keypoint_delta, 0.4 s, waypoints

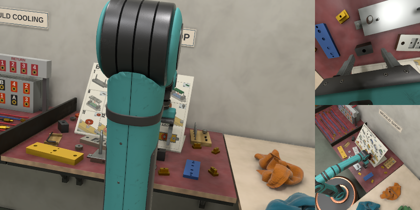R 38 372 969, 0 100 0, -99 0 15, 78. Base. Camera 444, 3 24 97, 99 -11 0

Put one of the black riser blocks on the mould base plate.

R511496496500499504499499496
